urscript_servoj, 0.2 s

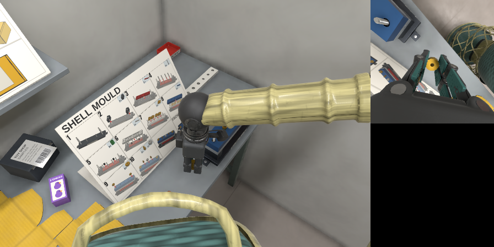R joints 136 23 68 126 -55 -67 -7, 481 52 99, 0 1 -100, -100 -5 0, 25. Torso joints 405. Camera 83 -4 778, 62 13 -78, 20 -98 0
servoj([2.3719, 0.4097, 1.1804, 2.1929, -0.9557, -1.1682, -0.1142])
rq_move(199)
set_torso([0.405])

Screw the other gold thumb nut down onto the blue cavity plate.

servoj([2.3088, 0.4539, 1.2810, 2.1560, -0.9639, -1.2860, -0.5667])
rq_move(217)
